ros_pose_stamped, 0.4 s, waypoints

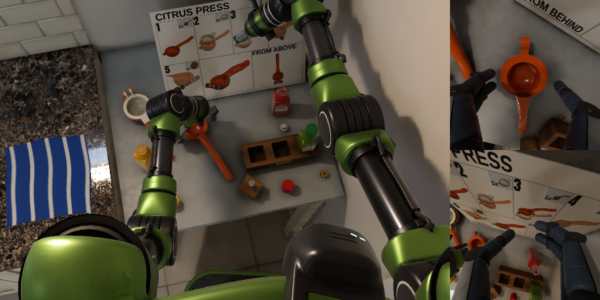R 761 34 244, 31 18 -93, 56 -83 2, 32, tips 0 -25 145, 12 24 147, -12 24 147. L 574 178 35, 1 0 -100, 57 -82 0, 96, tips 0 57 146, 12 -56 147, -12 -56 147. Base. Camera 50 69 1347, 33 2 -94, 5 -100 0
right_pose: {position: {x: 0.7612, y: 0.0338, z: 0.2440}, orientation: {x: -0.939, y: -0.290, z: -0.177, w: 0.043}}
right_gripper: {position: 0.0320}
right_thumb: {thumb_x: 0.0000, thumb_y: -0.0251, thumb_z: 0.1454}
right_index: {index_x: 0.0115, index_y: 0.0239, index_z: 0.1468}
right_middle: {middle_x: -0.0115, middle_y: 0.0239, middle_z: 0.1468}
left_pose: {position: {x: 0.5739, y: 0.1777, z: 0.0351}, orientation: {x: 0.954, y: 0.300, z: 0.003, w: 0.001}}
left_gripper: {position: 0.0958}
left_thumb: {thumb_x: 0.0000, thumb_y: 0.0573, thumb_z: 0.1457}
left_index: {index_x: 0.0115, index_y: -0.0555, index_z: 0.1465}
left_middle: {middle_x: -0.0115, middle_y: -0.0556, middle_z: 0.1467}
base: {forward: 0.0000, left: 0.0000, turn_left: 0.000}

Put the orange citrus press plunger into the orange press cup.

right_pose: {position: {x: 0.7613, y: 0.0339, z: 0.2439}, orientation: {x: -0.939, y: -0.290, z: -0.177, w: 0.043}}
right_gripper: {position: 0.0316}
right_thumb: {thumb_x: 0.0000, thumb_y: -0.0250, thumb_z: 0.1450}
right_index: {index_x: 0.0115, index_y: 0.0238, index_z: 0.1461}
right_middle: {middle_x: -0.0115, middle_y: 0.0238, middle_z: 0.1461}
left_pose: {position: {x: 0.5767, y: 0.1822, z: 0.0352}, orientation: {x: 0.946, y: 0.324, z: 0.002, w: 0.001}}
left_gripper: {position: 0.0945}
left_thumb: {thumb_x: 0.0000, thumb_y: 0.0552, thumb_z: 0.1457}
left_index: {index_x: 0.0115, index_y: -0.0536, index_z: 0.1465}
left_middle: {middle_x: -0.0115, middle_y: -0.0538, middle_z: 0.1467}
base: {forward: 0.0002, left: -0.0001, turn_left: 0.000}
